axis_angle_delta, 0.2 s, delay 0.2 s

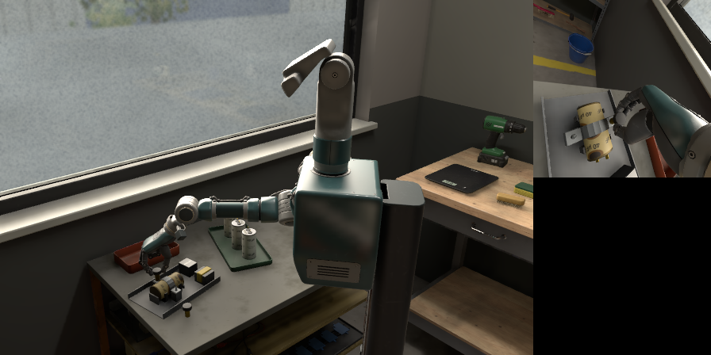R 572 -327 897, -1 -2 -100, 96 28 -1, 20, tips 15 29 124, 24 64 125, 6 65 124, -10 40 58, -21 41 53. Base. Camera 31 973 1800, 14 -91 -39, -99 -16 1

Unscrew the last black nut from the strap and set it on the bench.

position: 0.1 -0.2 0.0; rotation: 0.02 0.01 1.00 42.7; gripper: 0.5; thumb: 0.2 1.1 -0.3; index: -0.1 -0.6 -0.1; middle: 0.0 -0.3 -0.1; ring: 0.0 0.0 -0.1; little: 0.0 0.1 -0.2
base: 0.0 0.0 0.0
